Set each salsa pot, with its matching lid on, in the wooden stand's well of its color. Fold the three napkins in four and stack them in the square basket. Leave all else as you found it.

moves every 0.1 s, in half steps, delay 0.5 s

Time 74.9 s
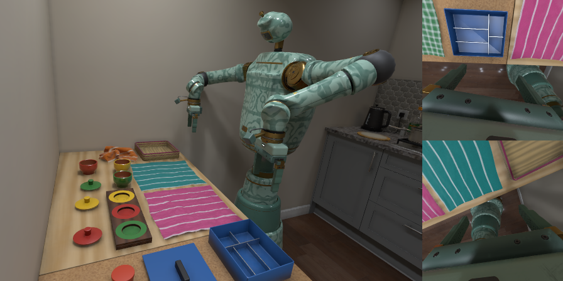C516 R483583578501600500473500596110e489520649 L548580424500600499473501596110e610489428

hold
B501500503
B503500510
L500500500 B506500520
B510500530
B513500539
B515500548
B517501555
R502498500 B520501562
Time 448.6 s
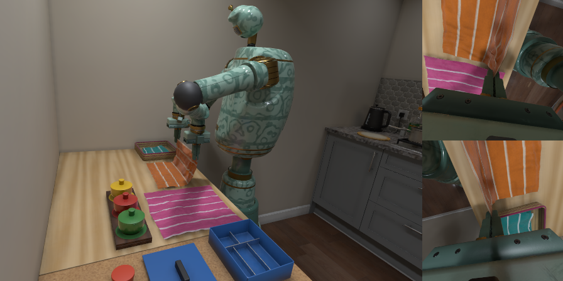C516 R463604578500600501409501458002e494559643 L490603519501600500590499543002e483524452

R470518485503500494500 L468518485503500494500
R472522485503500494500 L472524485503500494500
R472526487503500494500 L472528485503500494500
R474526488503500494500 L472528487505500495500
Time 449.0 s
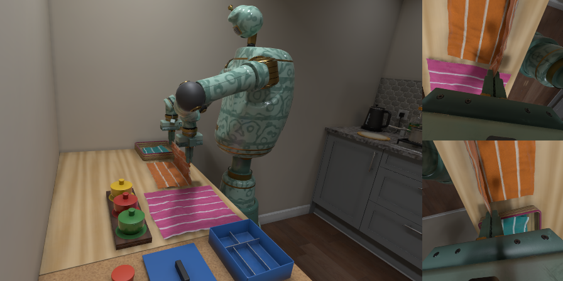C516 R456606574506600503409506458002e489559636 L483606515506600503590494543002e485524448

R476526486503500494500 L474526488505500495500
R474526488503500496500 L474526488503500494500
R474528488503500494500 L474528488503500492500
R478530488503500494500 L476530488503500492500
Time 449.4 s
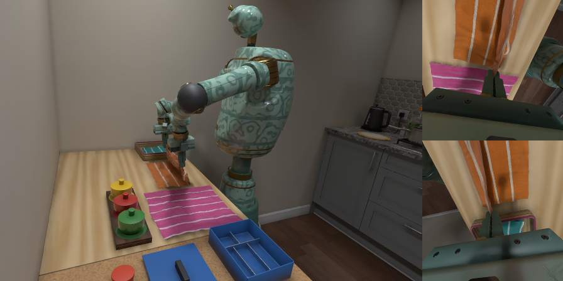C516 R450611571511599505410512458002e485559628 L477611511511599505589488543002e487525446

R480532489503500494500 L477532490503500492500
R481532491503500492500 L481534491503500492500
R481534491503500492500 L481534491505500493500
R483532491503500494500 L483532491505500495500
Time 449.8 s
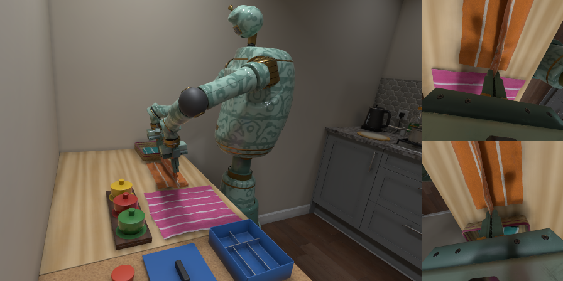C516 R444617568516598508411517459002e483559620 L470617508516598508589483542002e488528446

R489530494505500495500 L485530493503500494500
R494522497503500496500 L492524497
R498514500500500498500 L498516500500500498500
R500506500
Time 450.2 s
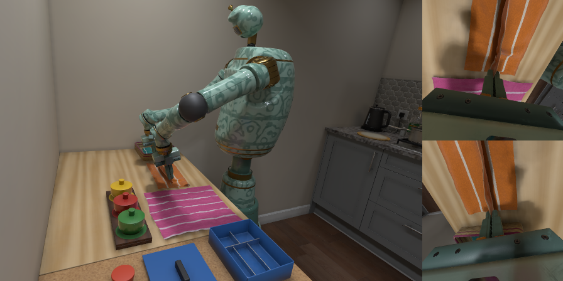C516 R439624566522597510412524459002e480557610 L466624506522597510587476542002e488532450

L500500500
R500500500
hold
L500500500500500498500
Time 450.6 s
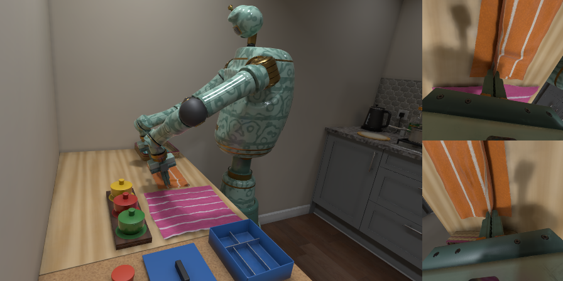C516 R437630565526596512413528460002e477554600 L463630505526596512587472541002e488537453

hold
hold
R502500500502500498500
hold
R500498500500500500500
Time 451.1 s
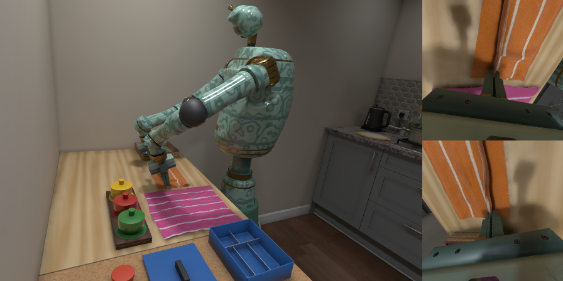C516 R437631565526596512413528460002e477554599 L463631505526596512587472541002e488537454

hold
hold
R502500500
R502500500500500500510 L500498500500500500510
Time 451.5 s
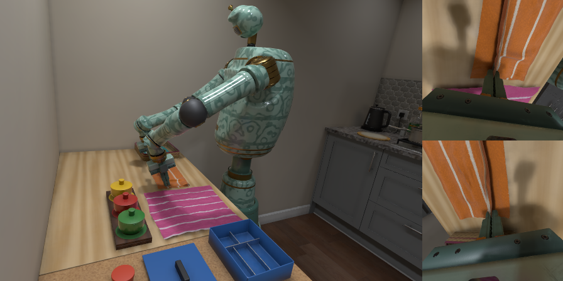C516 R437631565526596513413529460002e477553599 L463631505526596512586471541002e488538454

R496500497500500500507 L496498497500500500507
R493498495500500498519 L492498497502498500509
R487498492 L489498494502498498500
R485498491502500498507 L487498492500500498505
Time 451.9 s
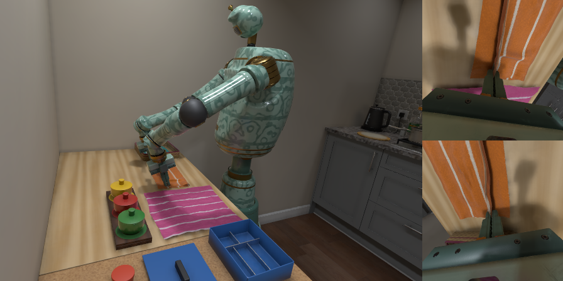C516 R437631565526596513413529460002e477553599 L463631505526596512586471541002e488538454

R489498494 L487498494500500498500
R492496497502500498500 L490498498
L496500499
hold
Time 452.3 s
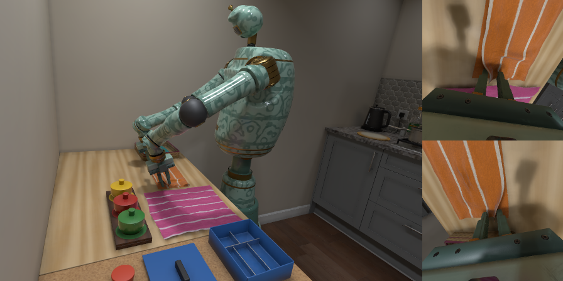C516 R435631564527595513413530460021e476552597 L461631504526596513586470542021e488538454

R500500500
hold
hold
R497484495497500504503 L494484497500502502503
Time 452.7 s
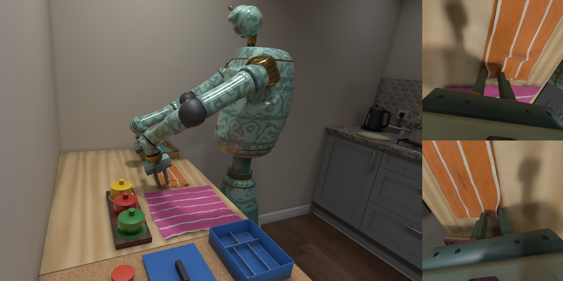C516 R433631563528595514414532461026e474547589 L459631503528595514585469542026e488538455

R493468493497504506505 L488470496502504502505
R501458494497508508500 L482458501502508502500
R512456492496512510500 L481454505501512504500e485470495
R515466492496522512500 L485460508505522509500
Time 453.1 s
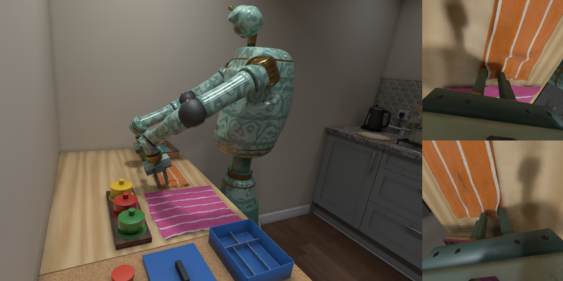C516 R433631563528595514414532461026e474546588 L459631503528595514585469542026e488538455

R517476493496530512504 L488474508507530509505
R524482492496534512500 L488480508509532510500
R528482492496534510500 L488478512509532510500
R532480493496534510500 L489478514508532512500
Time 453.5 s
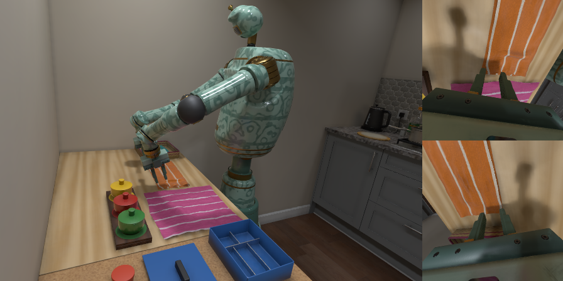C516 R433624561524596511411526463031e474550596 L456624503526596513588470538031e487535454

R534480493496534512504 L487478516508532512504
R536480494496534512500 L489482518509532510500
R536482492494534509500 L488484522509532510500
R534484489494534509500 L488488522509534510500
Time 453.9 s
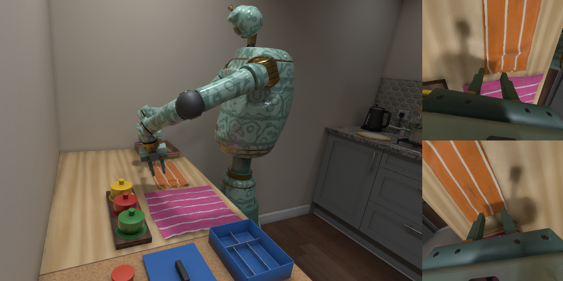C516 R437618559516599504403517484035e479557607 L453618505523597513596476516036e485531453

R532488491496534512503e532522513 L488492522509534510503
R532494489496534510500 L490496525507534507500
R535498487497534508500 L492500525505534505500
R535502486495534505500 L494504523503534505500
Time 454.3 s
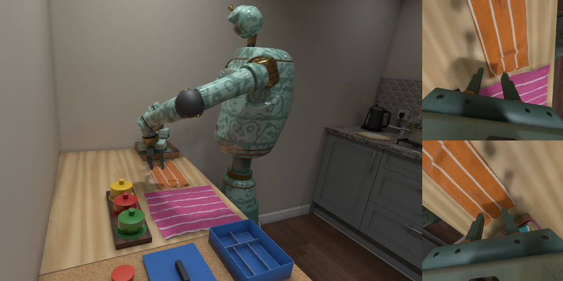C516 R443614558509600498401509506039e484561615 L451614508519597514598482494040e485530453

R535506486495536505500 L494506525503534505500
R535510484495536505500 L493510527506534503500
R533514483495534505503 L493512527504534503503
R533516483495534505500 L493514529503534505500
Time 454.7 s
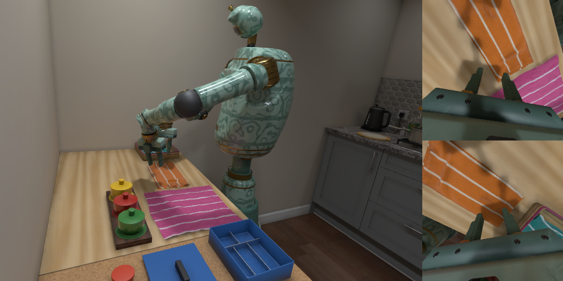C516 R451612555499600493406501535042e491566619 L448612514517598515593490464043e483531456

R534514481495536505500 L491514531503534505500
R535514484495534505500 L493514529503534505500
R535516484495534505500 L493512529505534505500
R533516483495532503500 L493512527506532503500
